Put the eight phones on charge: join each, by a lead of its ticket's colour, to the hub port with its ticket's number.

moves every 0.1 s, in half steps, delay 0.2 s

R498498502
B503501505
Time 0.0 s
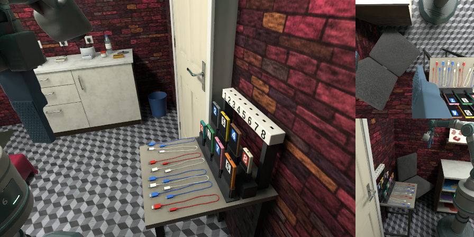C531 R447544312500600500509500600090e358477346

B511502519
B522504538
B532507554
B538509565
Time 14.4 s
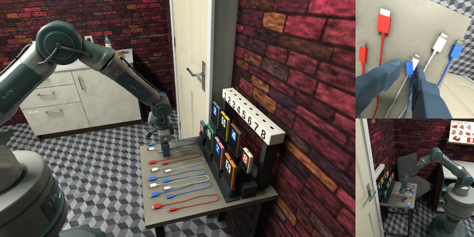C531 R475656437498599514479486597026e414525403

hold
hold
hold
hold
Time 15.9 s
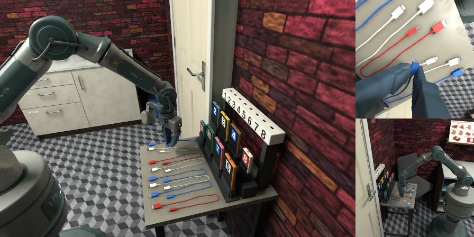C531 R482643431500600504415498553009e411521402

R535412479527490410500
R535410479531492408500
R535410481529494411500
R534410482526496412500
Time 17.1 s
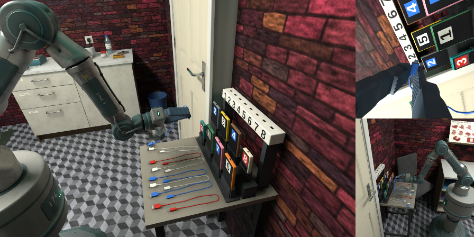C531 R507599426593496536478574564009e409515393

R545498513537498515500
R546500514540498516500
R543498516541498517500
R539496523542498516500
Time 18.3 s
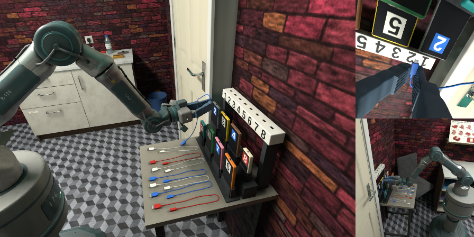C531 R529597441593493535465506593009e415525400

R523494538
R528494532500500500500
R523494524
R513496511
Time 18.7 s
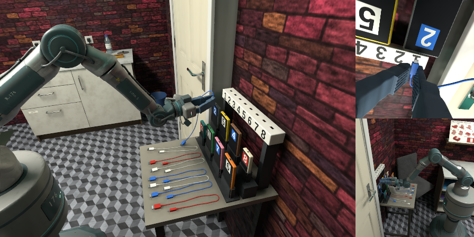C531 R533597450593494536464501593009e416528404

hold
hold
hold
hold
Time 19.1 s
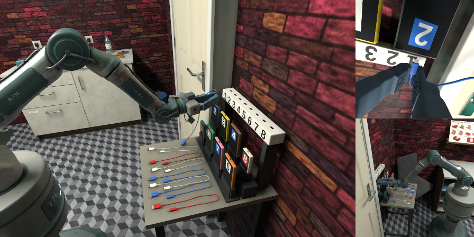C531 R536596453593494536464501593009e416530406

hold
hold
hold
hold
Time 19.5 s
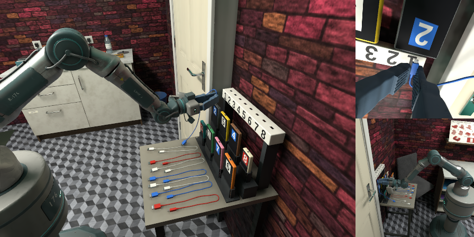C531 R536596453593494536464501593009e416530406

R502500494503500497500
R505502493504500495500
R505504493
hold
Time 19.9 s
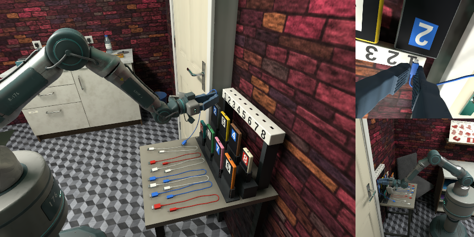C531 R537596453593493536464500593009e417530406

R497500497
R496504499
R498508499
R498510499
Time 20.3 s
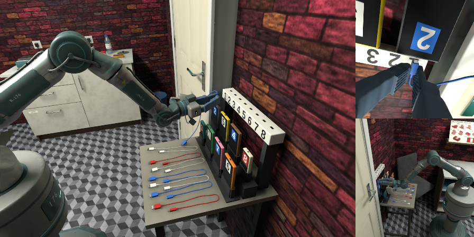C531 R537597452593491536464500593009e418532405

R498514499
R498518499
R498524499
R496530499
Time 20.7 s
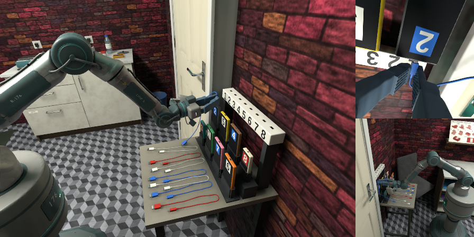C531 R537598452593490536464500593009e419534406

hold
hold
R499512497500502504500
R497506497
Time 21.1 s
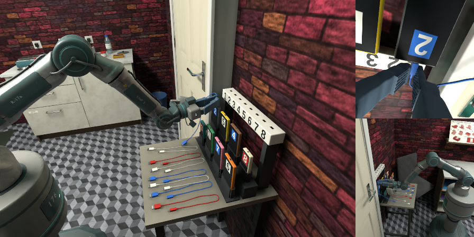C531 R537600452593489536464500593009e420535406

R497502497
R497498497
hold
hold
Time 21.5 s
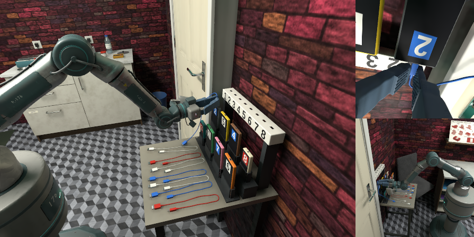C531 R537600452593490535465500594009e419534406

hold
R499496497500500500510
hold
hold
hold
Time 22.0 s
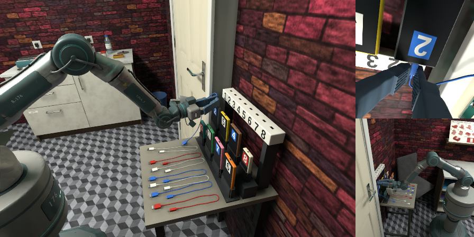C531 R537600452593491535465500594009e419534406

R492496497
R473496491
R449494483
R420492469
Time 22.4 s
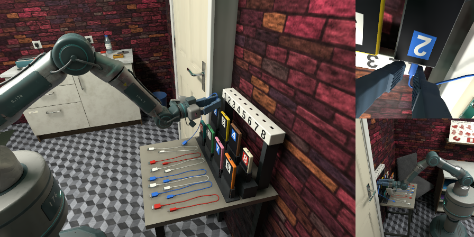C531 R537600452593491535465500594019e418533406

R399494462500500500504
R386502462
R384514469499502504500
R395548492494508525500
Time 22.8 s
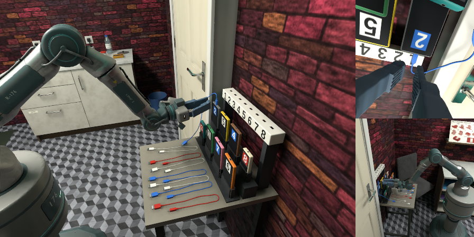C531 R523599447593491535465500594019e414525404

R410578517487514546500
R425594534483516557500
R435594534483516555500
R448574528486512546500
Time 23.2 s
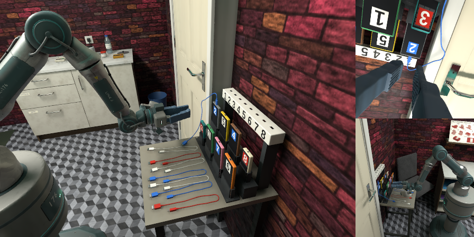C531 R501611446595512529471499596023e403515410

R462552520490508533500
R479524510494504519500
hold
R498498498
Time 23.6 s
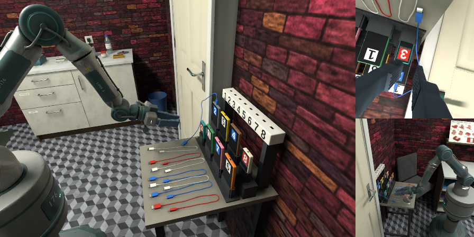C531 R492624451590539520478500598023e398514414

hold
hold
hold
R502508498501494515500
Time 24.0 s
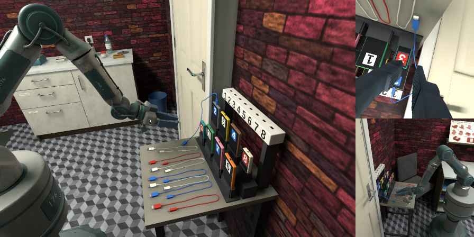C531 R491625451589542519479500598023e397513414

R507520495499490533500
R514534491494484554500
R515544489487480567500
R517548490484472574500
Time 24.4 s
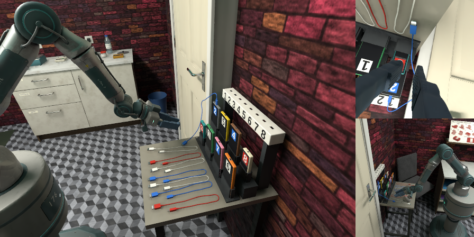C531 R492628451581554523475497597023e398512412

R515550492483468574500
R516554491483470564500
R516560493485476550500
R512558499491486529500
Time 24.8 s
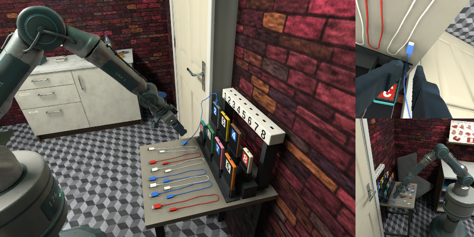C531 R496638450541587526459492591023e404515405

R509548504
R503526504
hold
R498498499
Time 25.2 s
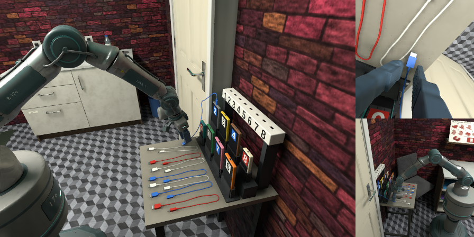C531 R499649450523594524453489588023e415528406

hold
hold
R502508501500506496500
R506518501502510492500
R505522503501508494500
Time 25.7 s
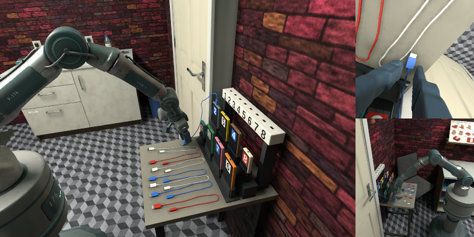C531 R500650450524594523454490588023e416529406

R505516503
R502508501
R501504498
R502500496
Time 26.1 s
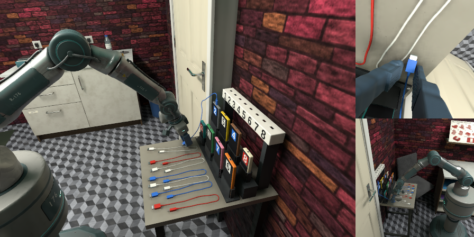C531 R501654451527593523457491590023e416531407

R503500495
R503502495
R501504494
R500506496
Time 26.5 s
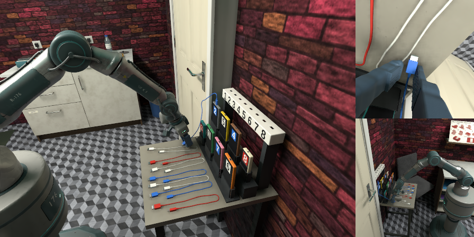C531 R501655450527593523457490590023e417532407

hold
R500506496500500500477
hold
hold
hold
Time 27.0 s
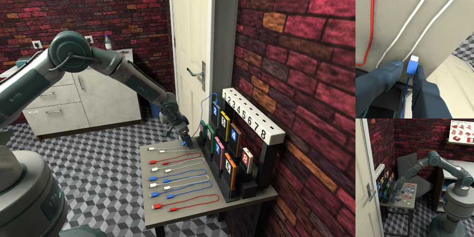C531 R501655450527593523457490590023e417532407

hold
hold
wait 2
R491480487495500502500
R481456475491494505500
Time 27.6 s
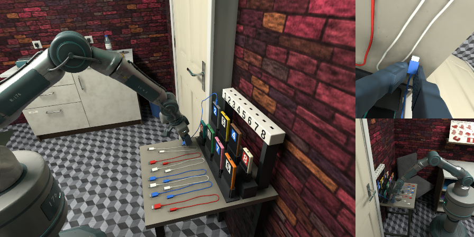C531 R501655450527593523457490590014e417532407

R472444469480464506500
R467452466466432510500
R470464469461412512500
R475462470466408511500
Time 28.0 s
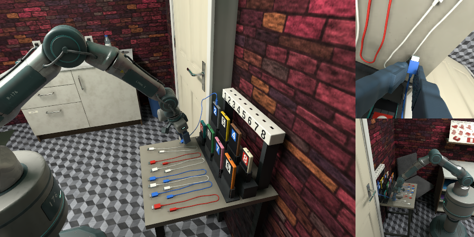C531 R498649447523595519450495586014e415527405

R481442468476422504500
R491416465488442489500
R509388469505468457500
R526372474522486428500
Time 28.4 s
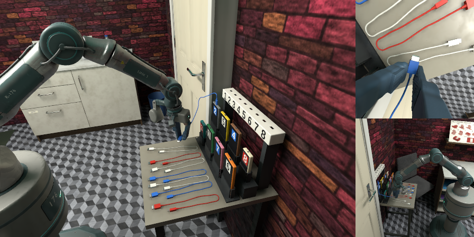C531 R493639440511599506408508539014e410521404

R536360476531496411500
R538356475529498408500
R541356478524500405500
R545356483525504406500
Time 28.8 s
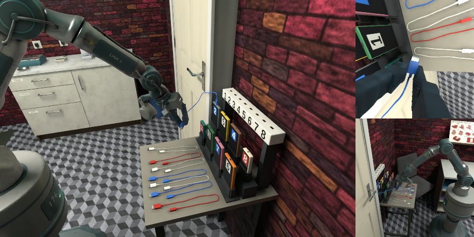C531 R498617435548586519414541532014e395504396

R565374499540512414500
R586400519560518431500
R604442534578520467500
R611474538590518501500
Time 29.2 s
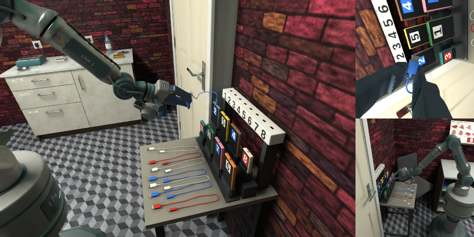C531 R509587433591530530458575551014e391500393

R611490537597514521500
R609498535595512526500
R612500536575510523500
R614502536553506517500
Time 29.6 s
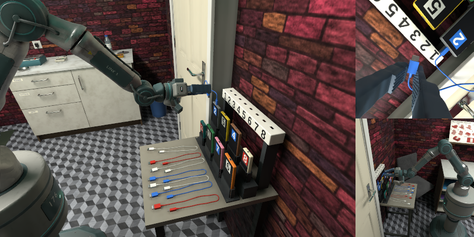C531 R528582439595512529468540586014e401509396

R597506529527502509500
R573506517511500504500
R537504509
R513500504
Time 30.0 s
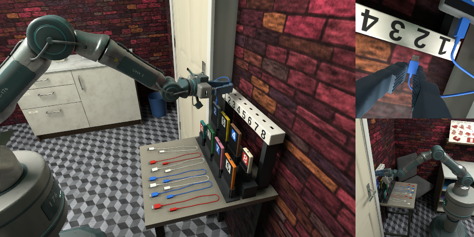C531 R550582446595512530470500595014e413522400

hold
hold
hold
hold
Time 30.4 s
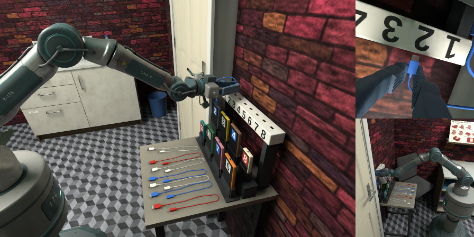C531 R555583447595512530470499595014e416526401

R501500498502498499500
R502502499502494499500
R502504499
R501504498
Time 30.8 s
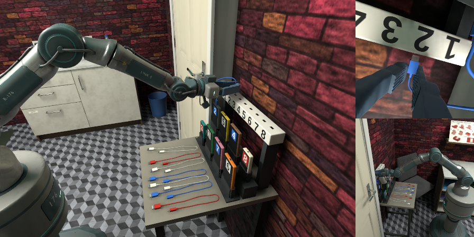C531 R555583447594512530470499595014e416526401

R498508499
R496512499
R496516499
R498524499
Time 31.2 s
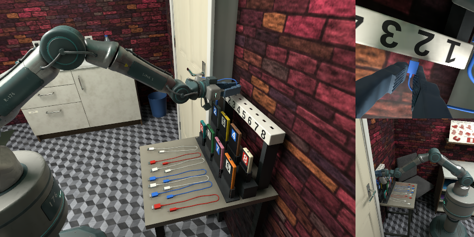C531 R556584447594511533467498595014e417528400

R499528498
R499530498
R498526499
R498524499
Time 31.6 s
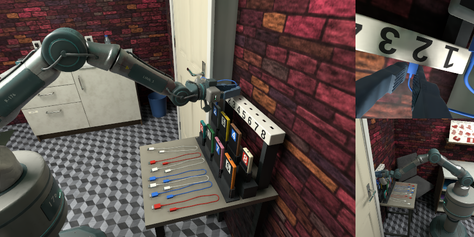C531 R556586447594510533467498595014e418530400

R498516499
R498508499
R498500499
R498494499
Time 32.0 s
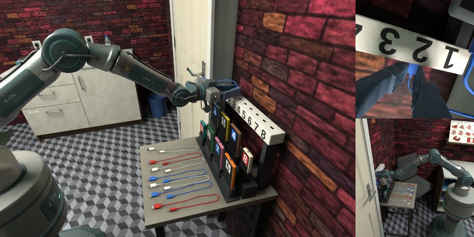C531 R555586447594510533467499595014e418530400

hold
R496492499
hold
hold
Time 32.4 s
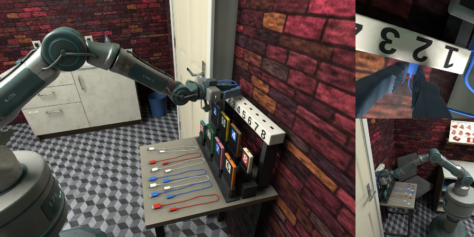C531 R556586447594512532468498595014e417528400

R498496499
R498500499500498500510
R498500499500498500506
hold
hold
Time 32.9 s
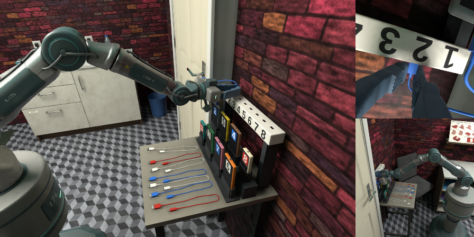C531 R556586447594512533467498594016e418528400

R495500496
R470496489
R439492480
R403484467
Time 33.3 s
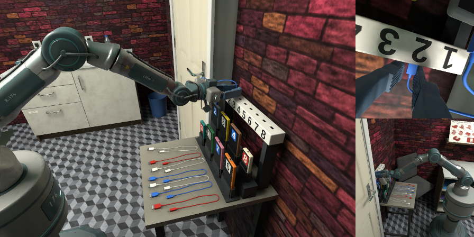C531 R554587447593512533467498594020e417527400

R381482458
R368490452
R366506451496500501515
R377534457473496513500
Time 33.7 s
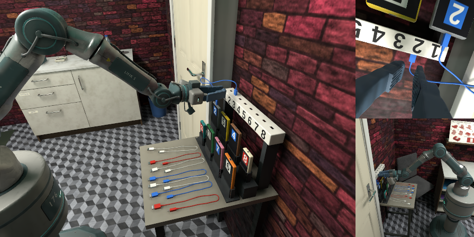C531 R536584441594512533467498594020e409516397

R388558462448492525500
R398574469427484535500
R403586472419476541500
R409586474422468544500
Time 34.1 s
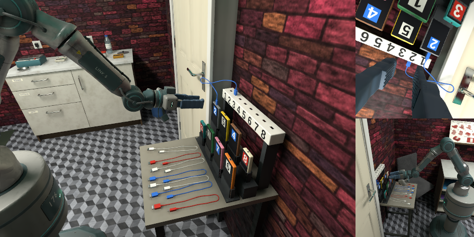C531 R512592432590529532463516591035e396503392

R413584473426464546500
R411584472429456547500
R405584472432448550500
R401584469438442552500
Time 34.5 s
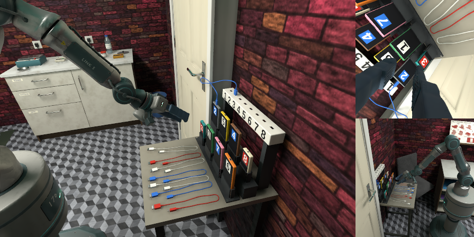C531 R495610427570567524437544564035e388497390

R401584471446438556500
R400584472453434558500
R400582471461432559500
R407584472472442553500
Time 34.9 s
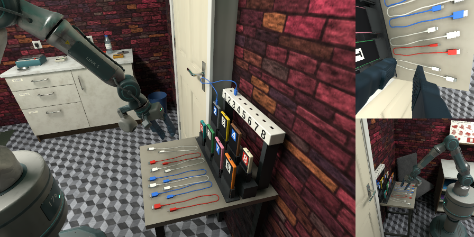C531 R474629421529595510404528508035e391500392

R420590477483456542500
R445584484489474525500
R471570492
R490540497
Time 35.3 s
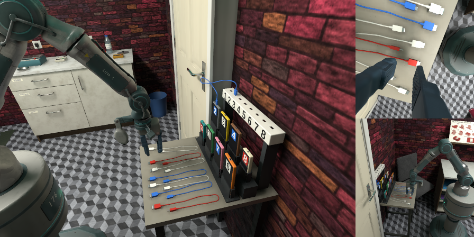C531 R459645416499600501403500476035e399507395

R496516499
hold
hold
R498506499
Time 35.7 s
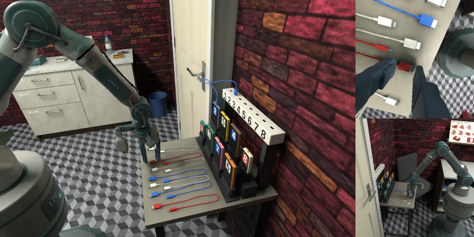C531 R457652416498600499403498474035e404512397

R498514499
R498518499
R498514499
R498512499
R498508499
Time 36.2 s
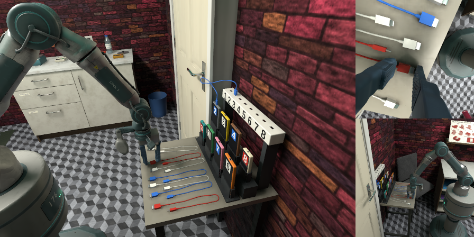C531 R457655416498600499403497474035e406514398

R498504499
hold
R498504499499502502491
hold
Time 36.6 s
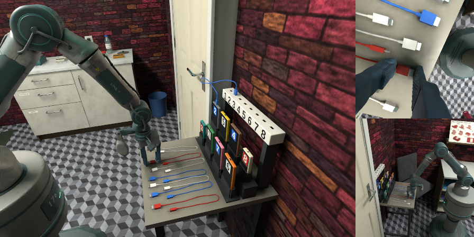C531 R457656416498600499403498474035e406514398

hold
hold
R497502503
R494494521500510500500
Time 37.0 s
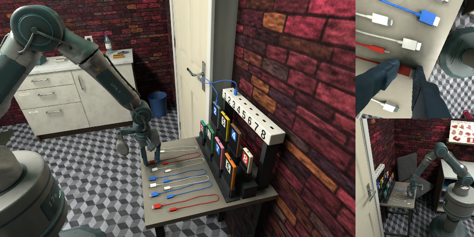C531 R457656416497600499403497475030e407514398

R493488542500520500500
R495492548500520500500
R495502538500512500500
R495506519502506500500
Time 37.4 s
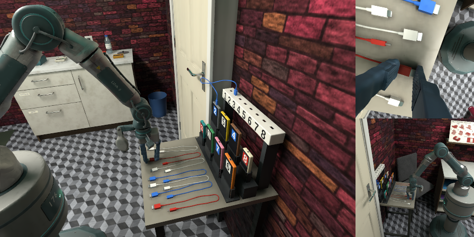C531 R456655421497600499401497483030e406514400

R497500506502502498510
R498498500502500500505
R498498498500500500500
hold
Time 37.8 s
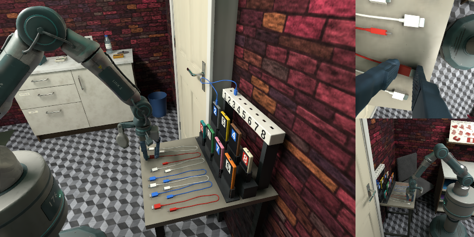C531 R456656425498600500401498487030e405515403

R500496500
R504480503
R511464509500502500500
R529466524500506502500
